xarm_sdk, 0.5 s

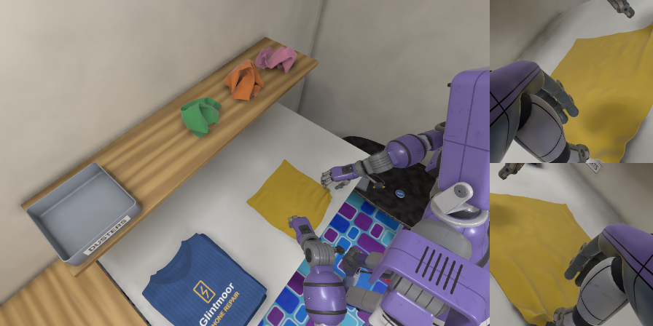R 352 -134 853, 12 9 -99, 79 60 15, 36, tips 15 21 124, 21 73 125, 4 72 125, -12 73 122. L 344 119 853, 12 -9 -99, -79 60 -15, 36, tips 15 -21 124, 21 -72 126, 4 -72 125, -13 -73 122. Base. Camera 288 509 1826, 36 -42 -83, -76 -65 0
right.set_servo_cartesian([352.1, -133.8, 853.0, 171.2, -0.2, 127.1])
right.set_gripper_position(323)
right.move_thumb(15.0, 21.1, 124.3)
right.move_index(21.1, 72.6, 125.1)
right.move_middle(3.8, 72.5, 125.3)
right.move_ring(-12.4, 72.8, 121.6)
left.set_servo_cartesian([344.3, 118.6, 852.9, -171.4, -0.1, -127.3])
left.set_gripper_position(319)
left.move_thumb(14.8, -21.1, 124.4)
left.move_index(21.3, -72.4, 125.5)
left.move_middle(3.8, -72.1, 125.5)
left.move_ring(-12.8, -72.8, 121.6)
base.move(0.0, 0.0, 0.0)

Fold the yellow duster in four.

right.set_servo_cartesian([386.2, -136.5, 847.9, 175.4, -0.8, 112.9])
right.set_gripper_position(322)
right.move_thumb(14.9, 21.2, 124.3)
right.move_index(21.1, 72.6, 125.2)
right.move_middle(4.3, 73.1, 124.8)
right.move_ring(-12.4, 72.8, 121.2)
left.set_servo_cartesian([381.2, 119.5, 847.1, -175.7, -0.6, -112.8])
left.set_gripper_position(316)
left.move_thumb(14.7, -21.6, 124.1)
left.move_index(22.0, -72.4, 125.7)
left.move_middle(3.9, -72.2, 125.5)
left.move_ring(-12.8, -72.4, 122.0)
base.move(0.1, 0.1, 0.0)
